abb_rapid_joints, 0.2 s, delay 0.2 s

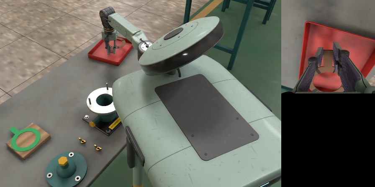R joints 24 101 -90 42 -83 98 -129, 911 -28 68, 0 -1 -100, 54 84 -1, 23. Torso joints 592. Base. Camera -359 328 1004, 65 -28 -71, -40 -92 0
MoveAbsJ [23.5,100.9,-90.0,42.0,-83.0,98.5,-128.6], vmax, fine, tool0;
g_MoveTo 22.7;
Set_torso [591.9];
Set_base [0.0,0.0,0.0];

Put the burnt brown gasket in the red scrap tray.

MoveAbsJ [23.4,99.8,-90.5,41.8,-83.5,97.4,-128.9], vmax, fine, tool0;
g_MoveTo 0.4;
Set_base [-0.3,0.1,0.0];
